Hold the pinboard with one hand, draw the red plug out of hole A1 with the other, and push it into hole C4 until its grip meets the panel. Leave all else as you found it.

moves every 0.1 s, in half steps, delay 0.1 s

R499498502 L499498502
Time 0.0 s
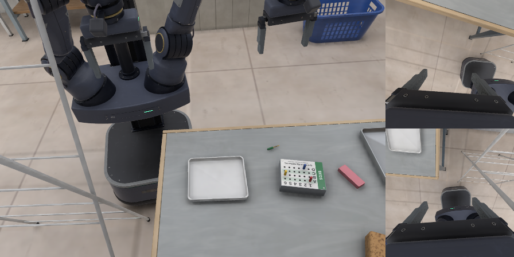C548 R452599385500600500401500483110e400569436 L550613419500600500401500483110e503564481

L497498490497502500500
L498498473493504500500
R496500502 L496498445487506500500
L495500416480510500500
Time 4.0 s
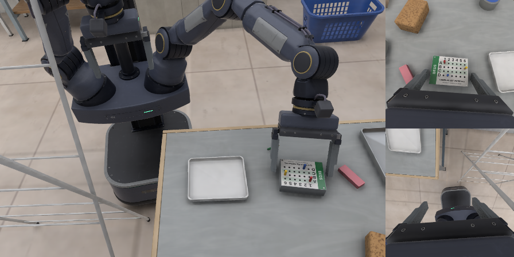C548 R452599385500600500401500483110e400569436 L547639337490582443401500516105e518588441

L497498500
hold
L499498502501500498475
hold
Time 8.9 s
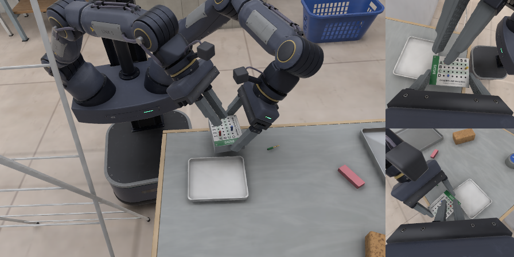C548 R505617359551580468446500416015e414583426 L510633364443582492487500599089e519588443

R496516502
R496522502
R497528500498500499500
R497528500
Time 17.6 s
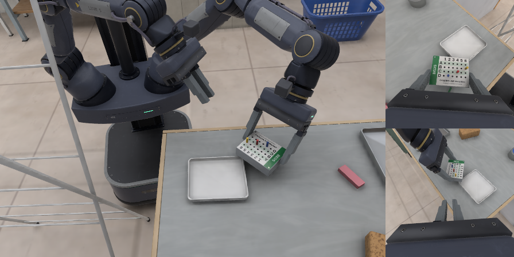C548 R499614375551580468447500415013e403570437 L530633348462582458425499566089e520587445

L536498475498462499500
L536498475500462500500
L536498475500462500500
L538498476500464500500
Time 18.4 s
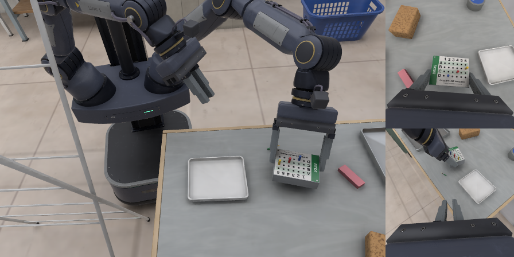C548 R499614375551580468447500415013e403570437 L545634338487582444402500522089e517587441

L505522496500492500500
L502516501
L499510502
hold
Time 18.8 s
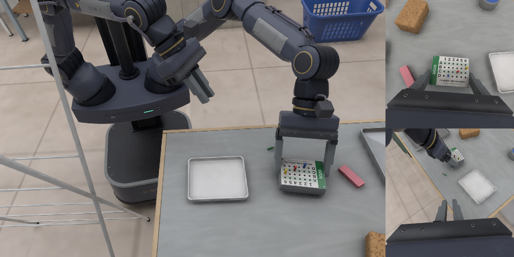C548 R499614375551580468447500415013e403570437 L547639337490582444401500517089e518588441

L497500500500500500516
hold
hold
hold
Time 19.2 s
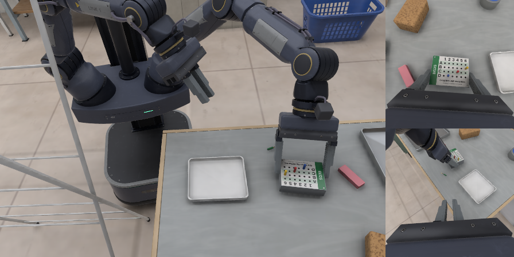C548 R499614375551580468447500415013e403570437 L547639337490582444401500516097e518588441

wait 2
L498496503
L498492503
L500480507
L500460513
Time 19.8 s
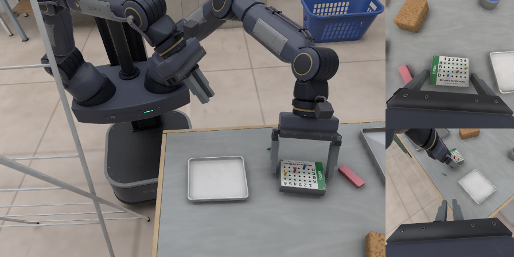C548 R499614375551580468447500415013e403570437 L547639337490582444401500517105e518588441

L502442521
L501430528
L503428532
L505432534
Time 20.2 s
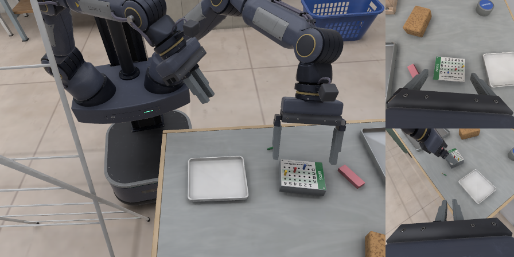C548 R499614375551580468447500415013e403570437 L548627342490582444401500516105e516584445

L503444530
L500462520
L499478512
hold
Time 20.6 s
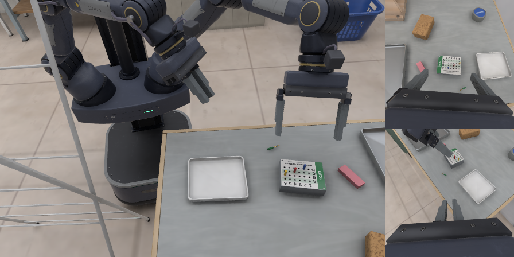C548 R499614375551580468447500415013e403571437 L548617347490582444401500516105e515582447

hold
hold
hold
hold
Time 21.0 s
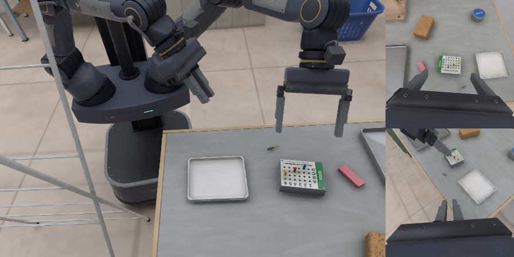C548 R499614375551580468447500415013e403571437 L549617347490582444401500517105e515582447

hold
hold
hold
hold
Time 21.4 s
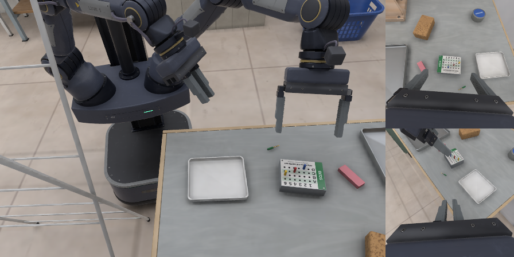C548 R499614375551580468447500415013e403570437 L549617347490582444401500517105e515582447

hold
hold
hold
hold
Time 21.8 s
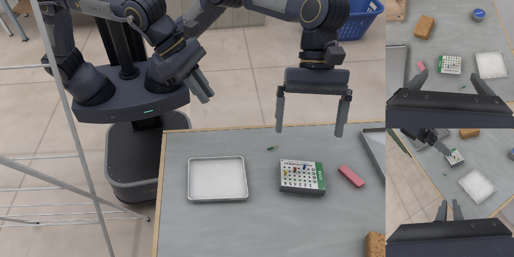C548 R499614375551580468447500415013e403570437 L549617347490582444401500517105e515582447

done
